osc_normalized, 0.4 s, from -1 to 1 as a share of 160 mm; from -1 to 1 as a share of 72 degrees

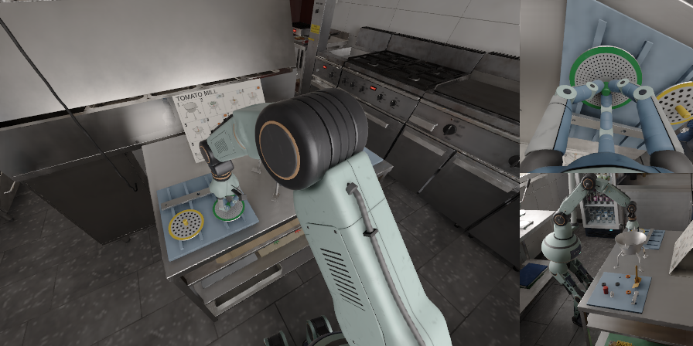R 489 174 42, -1 0 -100, 0 100 0, 9, tips 0 -13 146, 10 6 146, -11 6 147. Base. Camera 52 186 632, 67 -20 -71, -29 -96 0

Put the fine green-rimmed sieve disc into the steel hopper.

[0.000, 0.000, 0.009, 0.000, 0.000, 0.000, 1.00, 0.000, 0.011, -0.007, -0.012, -0.005, -0.010, 0.011, -0.005, -0.004, 0.000, 0.000, 0.000]
